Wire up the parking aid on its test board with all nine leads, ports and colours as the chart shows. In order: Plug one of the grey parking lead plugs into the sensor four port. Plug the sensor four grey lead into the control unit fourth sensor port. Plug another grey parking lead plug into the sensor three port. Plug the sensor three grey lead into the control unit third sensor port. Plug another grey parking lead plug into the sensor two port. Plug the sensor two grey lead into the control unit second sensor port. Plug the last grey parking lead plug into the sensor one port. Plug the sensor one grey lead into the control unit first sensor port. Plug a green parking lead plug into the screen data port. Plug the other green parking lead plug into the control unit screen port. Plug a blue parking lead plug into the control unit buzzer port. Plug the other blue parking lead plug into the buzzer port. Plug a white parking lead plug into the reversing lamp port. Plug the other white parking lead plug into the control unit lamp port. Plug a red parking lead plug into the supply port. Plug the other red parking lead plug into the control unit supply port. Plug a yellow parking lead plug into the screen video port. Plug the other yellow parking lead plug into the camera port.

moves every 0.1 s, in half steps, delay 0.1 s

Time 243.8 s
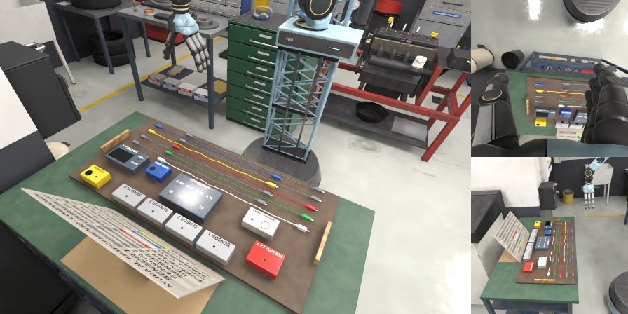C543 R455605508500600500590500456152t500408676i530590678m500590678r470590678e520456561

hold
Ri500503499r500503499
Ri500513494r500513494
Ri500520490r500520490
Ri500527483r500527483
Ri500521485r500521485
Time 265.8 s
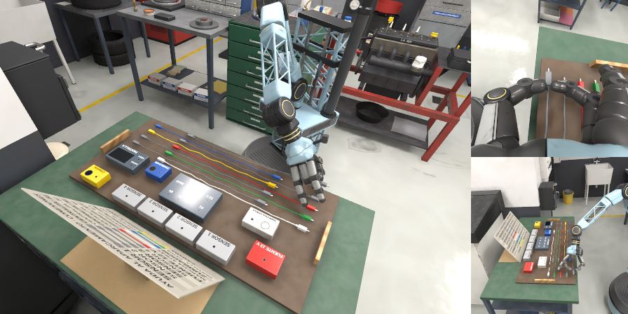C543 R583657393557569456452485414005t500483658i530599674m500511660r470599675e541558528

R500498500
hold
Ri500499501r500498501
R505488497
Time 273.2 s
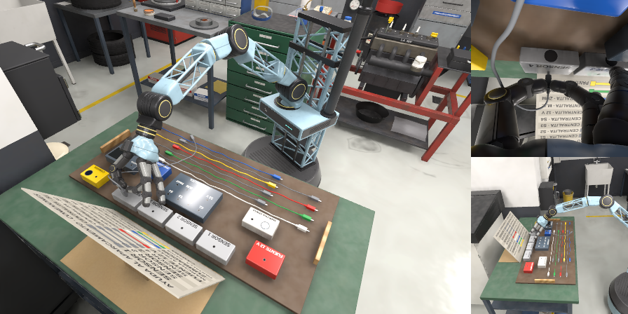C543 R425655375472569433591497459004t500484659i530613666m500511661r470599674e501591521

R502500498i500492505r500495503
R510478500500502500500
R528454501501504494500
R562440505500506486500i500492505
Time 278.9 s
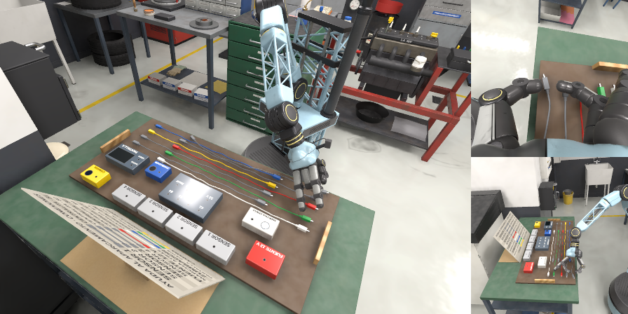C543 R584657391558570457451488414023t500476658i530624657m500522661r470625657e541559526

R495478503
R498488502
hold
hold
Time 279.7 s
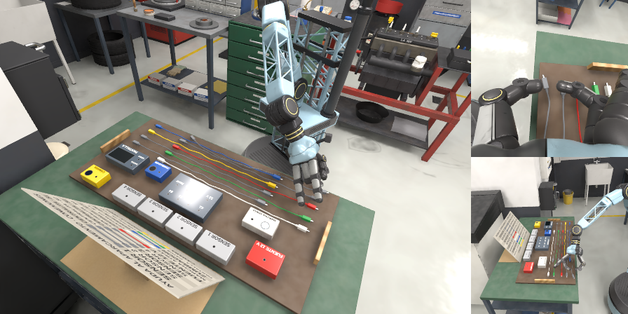C543 R584657392556569453447486416023t500476658i530624657m500522661r470625657e541558528

R504544501
R502534500
R500518500
hold
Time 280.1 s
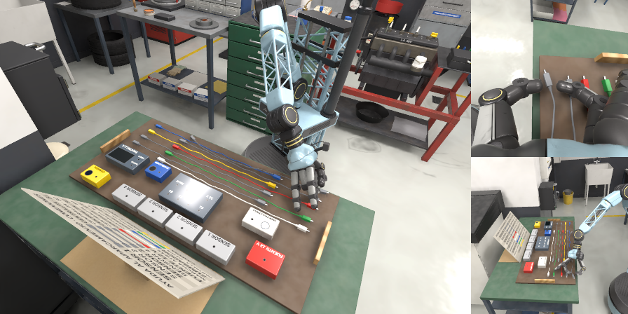C543 R584665392554569451444486418023t500476658i530624657m500522661r470625657e539560526

R500500502
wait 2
Rt500501500m500498499
Rt500504500m500494499
hold
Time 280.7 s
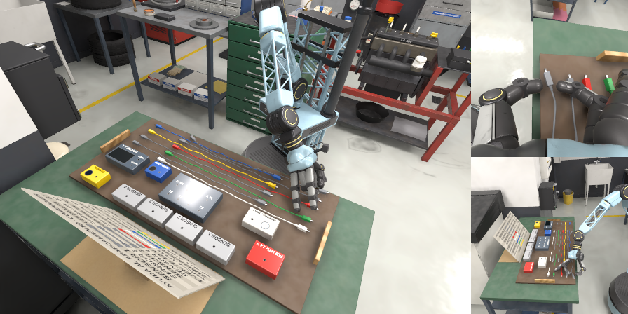C543 R584666392554569451444486418022t500476658i530624657m500521660r470625657e539560526

Rt500504500m500495500
Rt500503500m500495500
R500500500t500503500m500495500
Rt500504500m500495500
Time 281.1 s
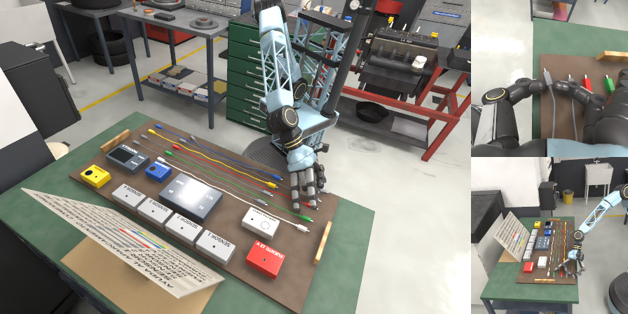C543 R584666392554569451444486418010t500481658i530624657m500514660r470625657e539560526

Rt500504500m500501500
Rt500502498m500496497r500499501
Ri500497503m500495497r500496503
Rt500502498i500495504m500494498r500495504
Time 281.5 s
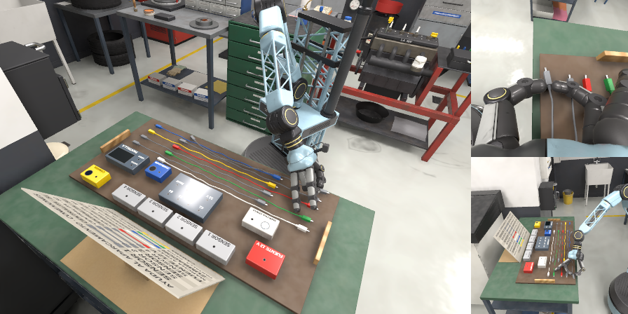C543 R584666392554569451444486418007t500482658i530624658m500512659r470623658e539560526

R500494500r500495504
R502486500i500496503r500494504
R502478498t500504498i500493505m500495498r500493505
R504472499i500492506m500494497r500494505
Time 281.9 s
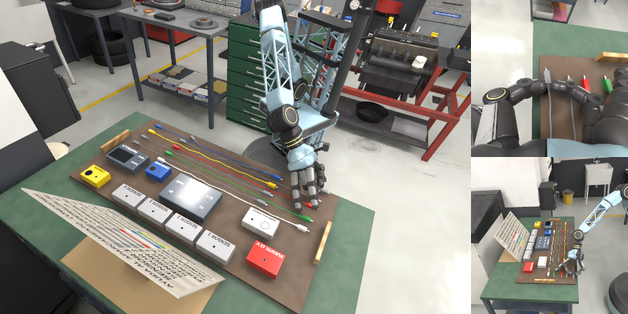C543 R585664392554569451444486418005t500483657i530617663m500511659r470615664e540559526

R502470498t500505498i500492506m500493497r500495504
R502470500i500492505m500492496r500493505
R502476500t500506497i500493504m500491495r500492505
R502482500t500507497i500493504m500490495r500492505
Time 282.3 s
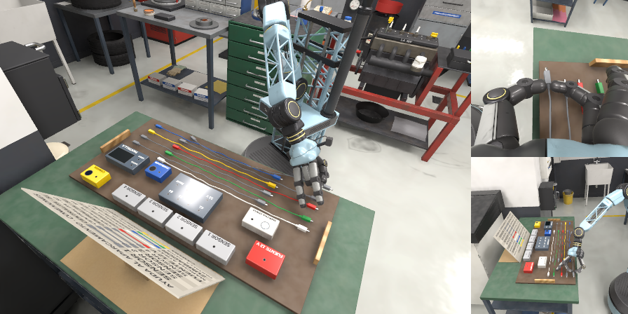C543 R585658392554569451444486418005t500483658i530608669m500511660r470609669e542557528

Ri500493504m500489494r500493504
R500496500t500508496i500493504m500488494r500494503
Ri500493503r500495503
Ri500495502r500495503
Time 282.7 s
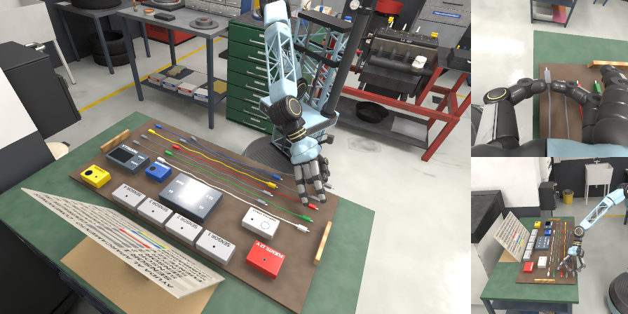C543 R585657392554569451444486418005t500483658i530599674m500511660r470600674e543556529

hold
R502490498t500507496i500498501m500490494r500498501
R514470492498500500500t500506497m500491495
R513452484495496505500t500505497m500492496
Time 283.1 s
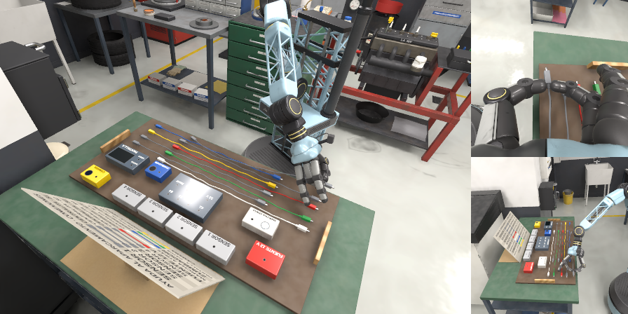C543 R586655391554569451444486418005t500483658i530595676m500511660r470597676e543556529

R494446477489490516500m500493496r500499500
R456456472483484525500t500504498m500494497
R409470476478478535500r500499500
R373482484477474541500t500505497m500493496r500499500
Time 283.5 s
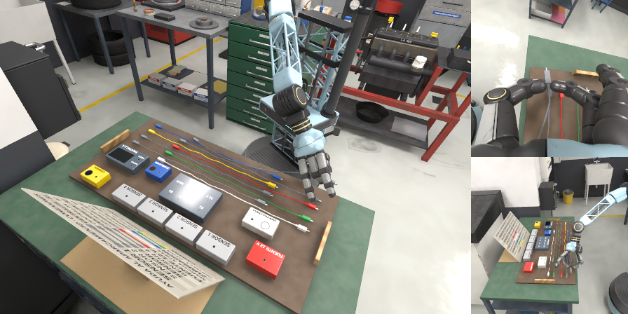C543 R578645386547572449457468415005t500483658i530595676m500511660r470595676e546555530

R362486488477474541500m500492495
R364490490479474541500t500506497m500491495
R364494490481474541500
R364494490482472542500t500507496m500489494
